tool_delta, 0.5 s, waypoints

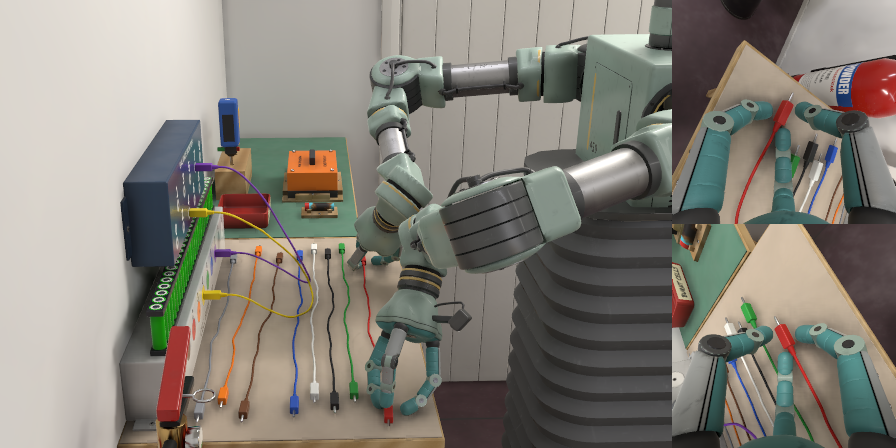R 53 614 1390, -24 74 63, 28 67 -69, 27, tips 0 -22 147, 19 11 147, -17 12 146. L 72 615 913, -26 74 -61, -30 -67 -68, 27, tips 0 22 147, 19 -11 147, -18 -11 146. Base. Camera 635, 0 37 93, 100 0 0

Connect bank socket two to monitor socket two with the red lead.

R497498502500506507501t500500500i499501500m498500501 L499502502500507493504t500500500i501498501m497499502 B500500500
